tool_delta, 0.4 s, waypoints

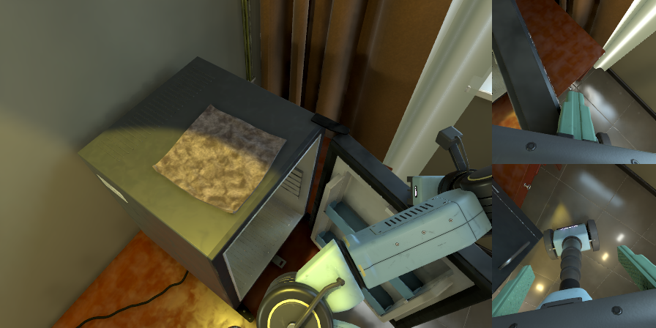R 571 465 231, 0 100 0, 99 0 17, 110. L 295 550 301, 0 84 54, 100 1 -2, 0. Camera 1785, -5 83 55, 100 6 0

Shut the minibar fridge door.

R500500500500500500500 L463429477498500503501
